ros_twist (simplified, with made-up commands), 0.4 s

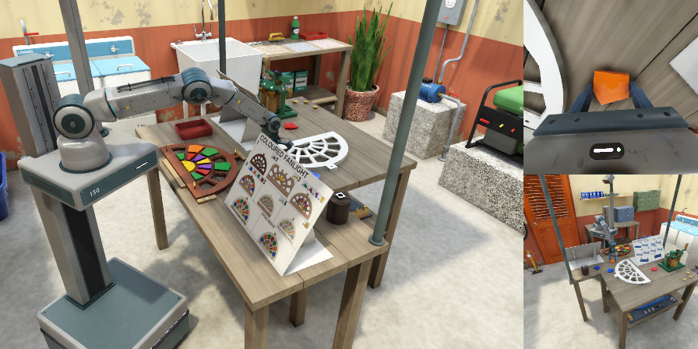R 448 546 21, 1 0 -100, 24 -97 0, 66. Base. Camera 1133 -665 870, -43 73 -53, 85 52 3

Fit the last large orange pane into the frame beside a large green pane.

twist: {linear: {x: -0.052, y: -0.050, z: 0.118}, angular: {x: 0.01, y: 0.00, z: -0.68}}
gripper: {position: 0.055}
cmd_vel: {linear: {x: 0.000, y: 0.000}, angular: {z: 0.000}}
